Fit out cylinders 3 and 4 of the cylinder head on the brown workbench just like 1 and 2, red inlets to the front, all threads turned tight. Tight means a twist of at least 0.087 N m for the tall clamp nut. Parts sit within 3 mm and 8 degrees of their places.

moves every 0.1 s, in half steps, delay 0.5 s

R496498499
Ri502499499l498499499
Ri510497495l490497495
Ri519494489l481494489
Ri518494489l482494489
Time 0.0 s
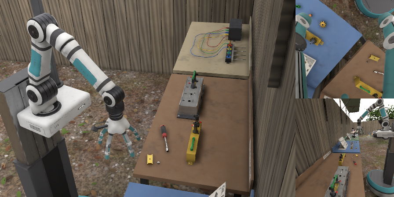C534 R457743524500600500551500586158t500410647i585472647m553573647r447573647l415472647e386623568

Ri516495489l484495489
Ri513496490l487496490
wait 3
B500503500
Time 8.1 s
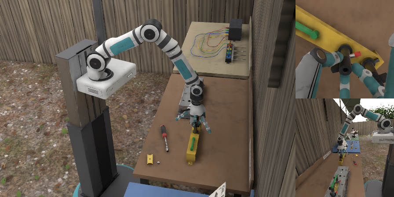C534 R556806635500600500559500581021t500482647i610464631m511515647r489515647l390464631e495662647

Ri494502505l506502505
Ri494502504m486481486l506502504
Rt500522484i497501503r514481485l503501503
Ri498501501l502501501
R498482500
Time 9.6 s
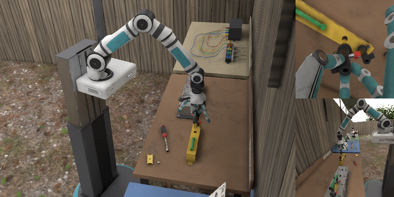C534 R556781635501600500559499581015t500486645i596469642m510513647r490513646l404469642e484646649

R501494623502472500500
R499496624502474500500
R499498624502474500500
R501496625502474500500
R501496625500474500500
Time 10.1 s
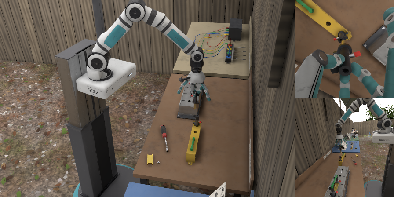C534 R557765661500600499543501590015t500486646i592470644m510513647r490513646l408470644e477639662

R499496624500474498500
R499496624502474498500
R499500622502474500500
R502508621502474500500
R500530598502480500500
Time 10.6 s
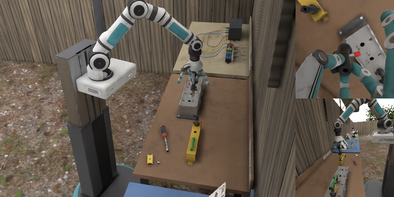C534 R558765696500600499519501598015t500486646i589471645m510513647r490513646l411471645e478641676

R499560557502488498500
R498574522
R497566504
R496542497m485482486
R496516497
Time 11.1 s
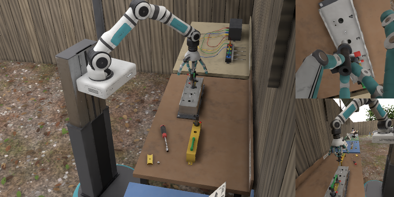C534 R559769728499600500495500600015t500486646i589471645m509513647r490513646l411471645e482650691

hold
hold
hold
R500504500502500500500
R502512500504500501500
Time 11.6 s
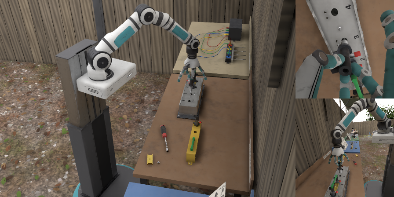C534 R560783731500600500493500600015t500486645i589471645m509513647r490513647l411471645e487658695

R500518500
R498518500
R498520500502500498500
R498522500
R496532499
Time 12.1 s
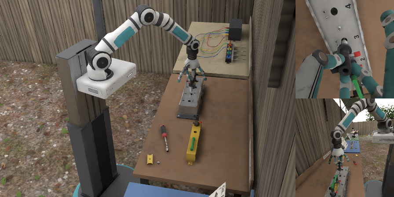C534 R560785732500600502493498600015t500486646i589471645m509513647r490513647l411471645e487659695

R498540500r515482485
R496540499
R496532499
R498520500
R496512497
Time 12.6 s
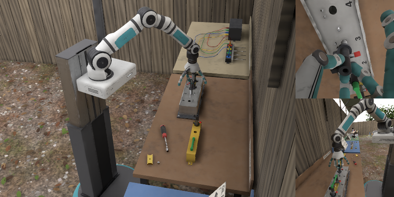C534 R560792732500600503493497600015t500486646i589471645m509513647r490513647l411471645e489662695

R496504497
hold
R496500499
hold
Rt500517490m488486490r512486490
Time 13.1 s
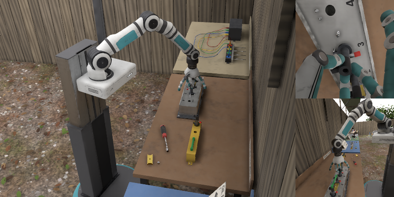C534 R560801732500600503493497600015t500486645i589471645m509513647r491513647l411471645e492669697

Rt500506497m496495497r504495497
R496498499t500499500m500501500r500501500
hold
R496498499m500501500r500501500
R496496499t500500499m500500499r500500499
R498494500t500497499m502502499r498502499
R498494500t500492500i508498496m505506499r496505499l492498496
R498488500t500487500i513496492m507508500r494508500l487496492
R496466497500502500500t500487501i515495491m507509500r493509500l485495491
R496442489500504500500t500488501i513496491m507509501r493509501l487496491
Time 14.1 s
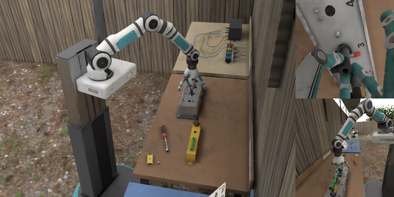C534 R560801732500600503493497600019t500484646i589471645m510515647r489515647l411471645e492669697

R498432459500516500500t500490500i511496491m506509500r493509500l489496491
R498438422498532502500t500493500i509497493l491497493
R497462393498542502500m503504500
R498490379500548502500
R499504375500552502500i501500499l499500499
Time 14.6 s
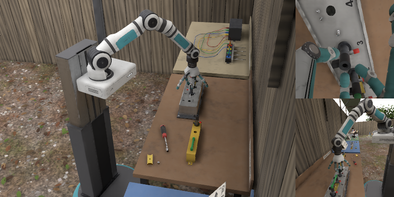C534 R560795731500600503495497600044t500469646i604466637m518524646r482524646l396466637e490664695

R499504375498552502500
R499504375498550500500
R497504375498550500500
R497504375498552502500
R499504375498552502500
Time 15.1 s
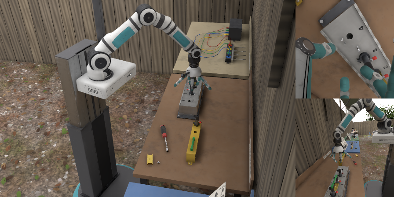C534 R560787703500600503534498594059t500462646i612463630m522530646r478531646l388463630e489654681

R498512379496550499500
R496522391496544499500
R496538428498528500500
R499550467500512500500
R498550491498504500500
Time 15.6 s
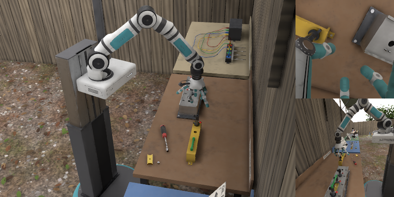C534 R560789668500600501575499566060t500462646i612464629m522530646r477531646l388464629e490652664

R498542500
R498534502
R496528501
R496514499
hold
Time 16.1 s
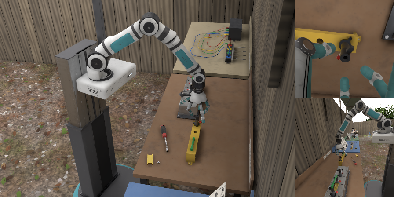C534 R560800651500600500588500547060t500462646i612464629m522530646r477531646l388464629e495659656

hold
hold
R498498500
hold
Rt500501500m499499500r501499500
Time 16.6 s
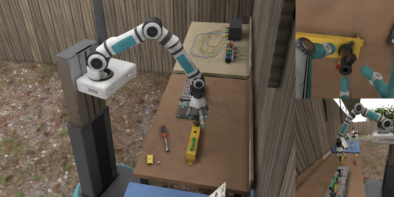C534 R560806652500600500588500547060t500462646i612464629m522530646r477531646l388464629e497663656

R500498500t500504500m497496500r503497500
R500500500500498500500
Rt500504500m497496500r503496500
Rt500504500m497496500r502496500
R498498500t500504500m497496500r502496500
Rt500504500m497496500r503496500
Rt500504500m497496500r503496500
Rt500504500m497496500
Rt500504500m497496500r503496500
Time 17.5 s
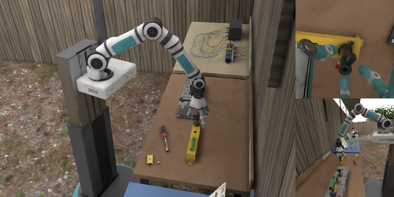C534 R561807652500600500588500548051t500466646i612464629m519526647r480527646l388464629e497663656

Rt500504500m497496500r503496500
Rt500504500m497496500
Rt500504500m497496500r503496500
Rt500504500m497496500r503496500
Rt500504500m497496500r503496500
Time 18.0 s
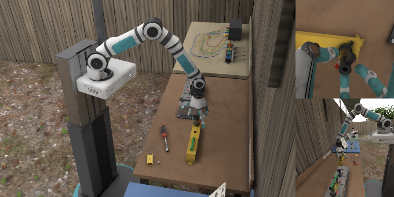C534 R561807652500600500588500548038t500472646i612464629m515521647r484522646l388464629e497663656

Rt500504500m497496500r503496500
Rt500504501m497495500r503496500
Rt500504500m499499499r503496500
Rt500505500m500500499r503496500
Rt500501500m499499499r501499500
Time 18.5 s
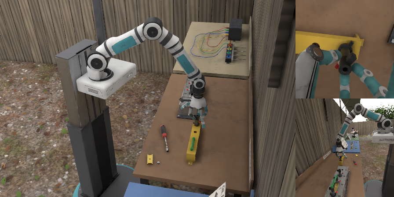C534 R561807652500600500588500548025t500478646i612464629m511515647r488517647l388464629e497663656

Rm499499500r500500499
Rt500499499
Rt500498499m500499500r499501499
Rt500498500m501500500r499501500
Rt500498500m501501500r499502500
